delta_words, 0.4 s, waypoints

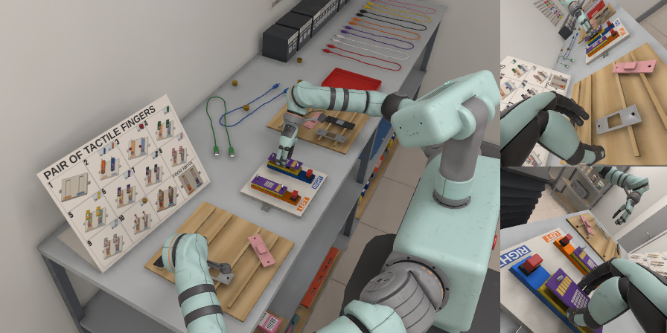R 124 941 1054, -1 100 -3, -50 -3 -86, 29, tips 12 19 104, 17 60 105, 3 61 105. L -104 897 633, 0 100 0, 1 0 -100, 42, tips 12 -12 105, 18 -67 106, 4 -67 106. Base. Camera 1847, 1 68 74, 100 -1 0

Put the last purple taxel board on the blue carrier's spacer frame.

R down 2 near 1 close 15t502514497i500490498m500495499 L up 1 open 1t500500500i500500500m500500500 B500501500
